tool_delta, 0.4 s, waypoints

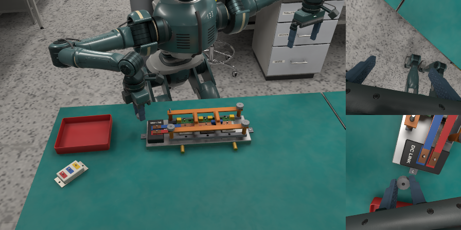R -146 696 783, 1 100 0, 51 0 -86, 24. L 479 583 1060, -1 100 0, -88 -1 -47, 110. Base. Camera 780, -3 67 74, 100 4 0

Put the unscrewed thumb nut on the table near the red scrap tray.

R464488531500500599494 L500500500
